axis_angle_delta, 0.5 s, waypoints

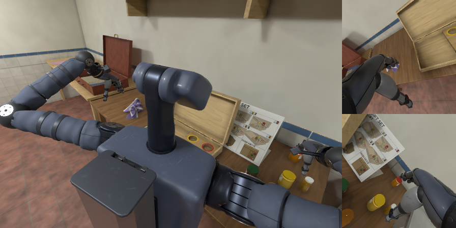R 448 -428 217, 31 -3 -95, 94 14 30, 96, tips 15 -12 123, 21 106 124, 4 106 125, -13 107 122, -28 104 102. L 310 452 354, 0 0 -100, -100 0 0, 96, tips 15 12 123, 21 -106 124, 4 -106 125, -13 -107 122, -28 -104 102. Base. Camera -229 -176 708, 76 40 -51, 48 -88 2

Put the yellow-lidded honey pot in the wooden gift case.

right position: -2.5 -0.7 -1.3; rotation: 0.33 0.69 -0.65 11.2; thumb: 0.0 0.0 0.0; index: 0.0 0.0 0.0; middle: 0.0 0.0 0.0; ring: 0.0 0.0 0.0; little: 0.0 0.0 0.0
left position: 0.0 0.0 0.0
base: 0.0 0.0 0.0
